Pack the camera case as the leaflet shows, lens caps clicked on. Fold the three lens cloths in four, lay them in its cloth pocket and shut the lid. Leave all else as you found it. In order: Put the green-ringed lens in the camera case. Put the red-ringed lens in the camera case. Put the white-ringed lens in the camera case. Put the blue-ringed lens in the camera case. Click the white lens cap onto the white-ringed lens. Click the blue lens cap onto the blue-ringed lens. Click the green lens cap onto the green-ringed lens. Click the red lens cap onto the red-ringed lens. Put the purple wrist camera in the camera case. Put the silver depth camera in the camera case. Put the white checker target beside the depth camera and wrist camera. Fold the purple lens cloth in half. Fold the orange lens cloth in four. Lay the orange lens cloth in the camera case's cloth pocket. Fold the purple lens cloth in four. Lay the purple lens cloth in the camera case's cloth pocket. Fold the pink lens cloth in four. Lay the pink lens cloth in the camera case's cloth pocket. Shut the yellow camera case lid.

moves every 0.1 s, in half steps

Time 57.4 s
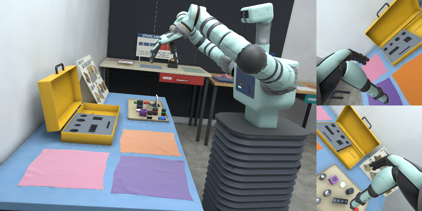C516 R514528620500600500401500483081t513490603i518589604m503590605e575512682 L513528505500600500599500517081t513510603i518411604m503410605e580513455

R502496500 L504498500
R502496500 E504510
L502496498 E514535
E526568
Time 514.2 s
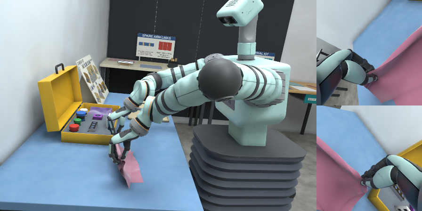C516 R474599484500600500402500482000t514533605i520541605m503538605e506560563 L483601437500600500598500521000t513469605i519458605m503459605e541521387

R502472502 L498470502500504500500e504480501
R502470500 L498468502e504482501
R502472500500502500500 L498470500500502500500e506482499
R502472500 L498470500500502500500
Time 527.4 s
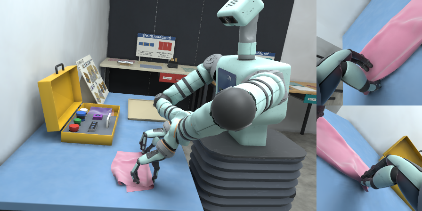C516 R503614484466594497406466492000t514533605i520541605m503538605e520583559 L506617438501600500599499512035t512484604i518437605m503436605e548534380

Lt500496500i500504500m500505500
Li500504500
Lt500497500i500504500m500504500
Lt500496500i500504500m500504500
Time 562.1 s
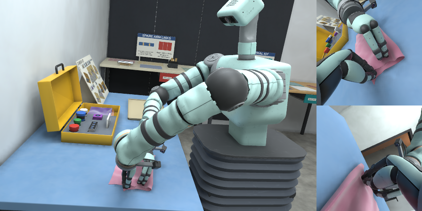C516 R504618435477587457521461410000t513538603i519542605m504539604e514573545 L493618428500600500517500401000t511462604i517460605m503462605e544525384

R512500504
R512500504
R511502506
R511502506
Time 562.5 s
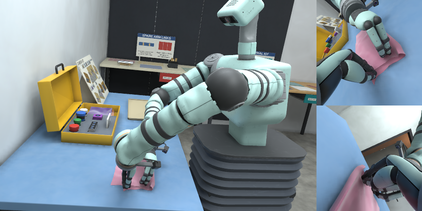C516 R506618435477587456521461410000t513538603i519542605m504539604e515575546 L493618428500600500517500401000t511462604i517460605m503462605e544525384

R512502504
R512502504
R512500504
R510500503
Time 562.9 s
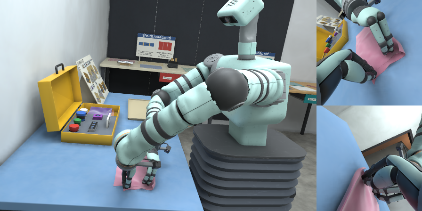C516 R508618436477587457521461410000t513538603i519542605m504539604e516577547 L493618428500600500517500401000t511462604i517460605m503462605e544525384

R508500503
hold
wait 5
R504500503
R508500503
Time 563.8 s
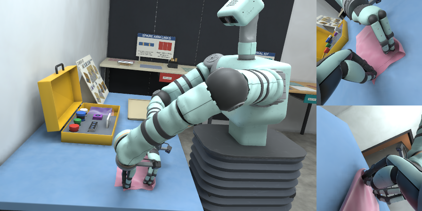C516 R508618436477587456521461410000t513538603i519542605m504539604e517577547 L493618428500600500517500401000t511462604i517460605m503462605e544525384

R512500504
R512500504
R512500502
R512500502
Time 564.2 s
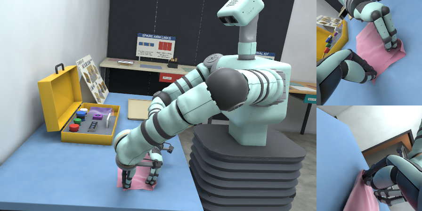C516 R510618436477587456521461410000t513538603i519542605m504539604e518579548 L493618428500600500517500401000t511462604i517460605m503462605e544525384

R512500502
R512500502
R512500504
R512500504
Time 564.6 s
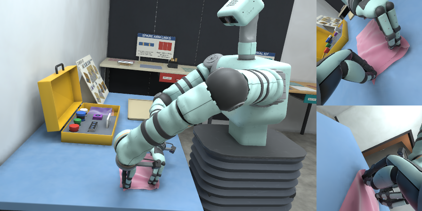C516 R512618436477587457521461410000t513538603i519542605m504539604e519581548 L493618428500600500517500401000t511462604i517460605m503462605e544525384

hold
R504500501
hold
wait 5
R502492502500498500500 L502492500
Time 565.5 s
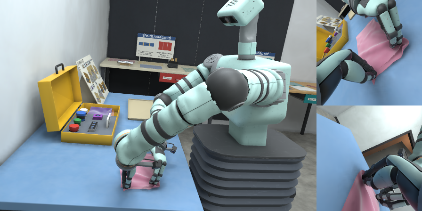C516 R513618436477587457521461410000t513538603i519542605m504539604e519581548 L493618428500600500517500401000t511462604i517460605m503462605e544525384

R499482504 L502484498
R497478506 L502480500
R499478506500500498500 L502480502
R501486506 L502486502
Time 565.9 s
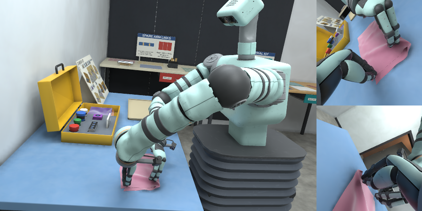C516 R512614437478587457521461410000t513538603i519542605m504539604e517579549 L493615427500600500517500401000t511462604i517460605m503461605e545523383

hold
L502496500
R502496500m500499498 Lt503496499i500503499m501499500
Rt501503500i498496499m500501500 Lt502500500i500501500m500498500
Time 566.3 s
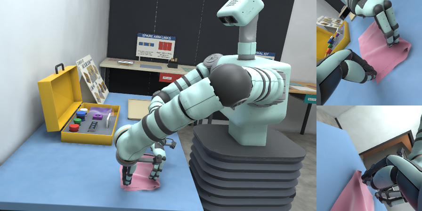C516 R512614437478587457521461410000t513538603i519542605m504539604e517578549 L493614427500600500517500401000t511462604i518459605m503461605e545522383

Rt500499500i498498499m499502500 Lt501501500i501500500m500498500
Ri499497499 Lt501501500
Ri500497499 Lt501500499
Rt500502499
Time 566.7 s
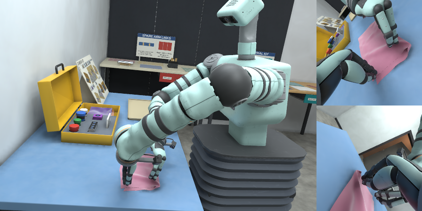C516 R512614437478587457521461410000t512535604i518541605m503541604e517578549 L493614427500600500517500401000t511464604i519459605m503459605e545522383

hold
R501496506t500500499i500501500m500502501 L504496503t500502500i501498501m500497501
R499492510502500498500t500491501i501510502m500510502 L506494503t500510501i501490502m499490501
R494490517505500497500t500481501i501519502m500516502 L508490503t500519501i500480501m499481501
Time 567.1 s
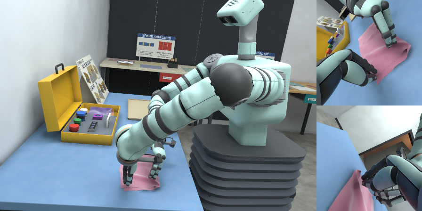C516 R512613438479588458521462410002t512531604i519544606m503547606e516578550 L493614427500600500517500401003t511469604i520453607m503453606e545522383

R489486525506502497500t500480500i501521500m500516500 L510488503t500520501i500483500m500480501
R486484530509502495500t500486500i500517500m500513499 L511488506i499485499m501486500
R481480536509502493500i499512498m500509499 L515486506502500500500t501506500i499492499m501494499
R480478540511502491500t501498500i499505499 L518482504
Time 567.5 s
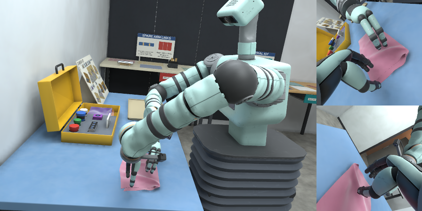C516 R508610445482592464518467407037t512514604i519565607m503562605e512572555 L496611428500600501517501402036t512485604i519436606m503436606e547520382

R480476540511502491500i499501499 L518482504i499499500
R478480539511502493500t501501500i499498499 L517484506t501500500i499501500
R476482539511502493500 L519484511
R477484537511502491500 L520484517
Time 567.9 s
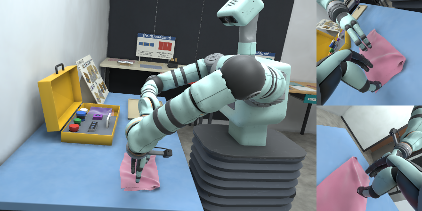C516 R503606454487595472514474404036t513515604i518563605m503564605e507563560 L500608429500600501517501402036t513485604i518436606m503436605e550517381

R475486535513502492500 L523486523500502500500
R471488534515500492500 L526486532
R469492532515500490500 L527486536500504500500
R467494532515502492500 L529488540
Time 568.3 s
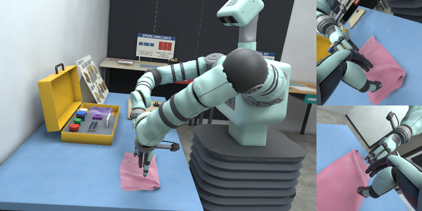C516 R496605462493598483512484402036t513515604i518563605m503564605e504555563 L505606436499600500515501401036t513485604i518437606m503436605e551514381

R467492532515502492500 L529488542500504500500
R470492530513500492500 L527488538
R476494525511500493500 L524490534500502500500
R481496520509500495500 L519492527500502500500
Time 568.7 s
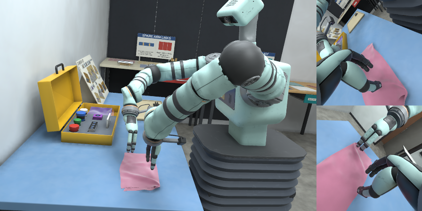C516 R490604467499600492511492401036t513515604i518563605m503564605e503551564 L510604443499600500514500401036t513485604i518437606m503436605e549510383

R486496514506500497500 L515494520
R493496509 L510494514500502500500
hold
hold
hold
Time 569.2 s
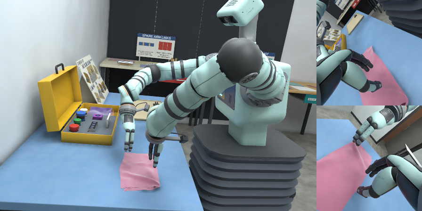C516 R488604469500600495511495401036t513515604i518563605m503564605e503550564 L512604446499600500512500401036t513485604i518437606m503436605e548509384

R505500497502502500500 L501500506
R505504491 L500504514
R508506485502502500500 L501508520500502500500
R509510479 L500510526
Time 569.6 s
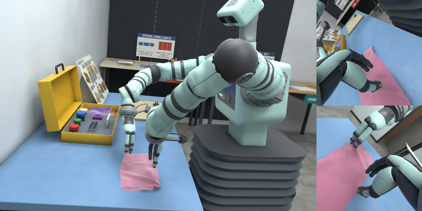C516 R489605467500600496510496401036t513515604i518563605m503564605e503550561 L512605448499600500512500401036t513485604i518437606m503436605e546510386

R510514473504502501500 L500512532500504498500
R514516470506502501500 L501516538
R514520470504502501500 L501520536500504500500
R511524475502502500500 L498524530
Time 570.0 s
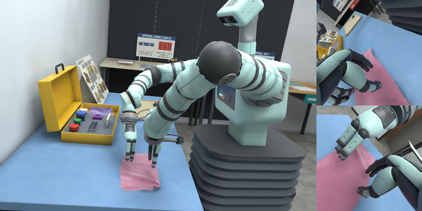C516 R491610460501600500508500400036t513515604i518563605m503564605e504552553 L511610456501600500509500400036t513485604i518437606m503436605e539513391

R508524483 L497524520
R507522491 L500522512
R506518497 L501518508
R504512499 L499512506
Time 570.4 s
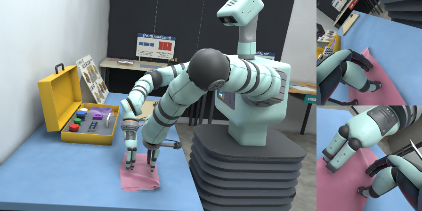C516 R492615458501600500508500400036t513515604i518563605m503564605e505555550 L511615458501600500509500400036t513485604i518437606m503436605e535517394

R502504500
hold
hold
R502498502 L502498502
R502500502 L502500502
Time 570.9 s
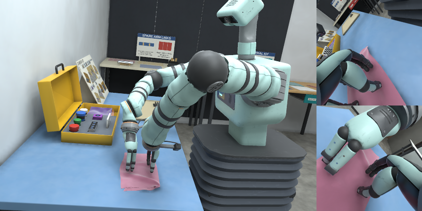C516 R492616457500600500508500400036t513515604i518563605m503564605e505556549 L511616459500600500509500400036t513485604i518437606m503436605e535518394

R504502503 L502502502
R504502503 L502502502
R502502502 L502500502
R502502502 L502500502
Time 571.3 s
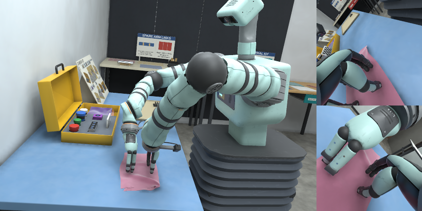C516 R492617457500600500508500400036t513515604i518563605m503564605e506556549 L511617459500600501509500400036t513485604i518437606m503436605e534519394

R502504502 L502502500
Ri500501500m501500500 L502502500
R502504502
hold
Rm500500501 Lt500499500
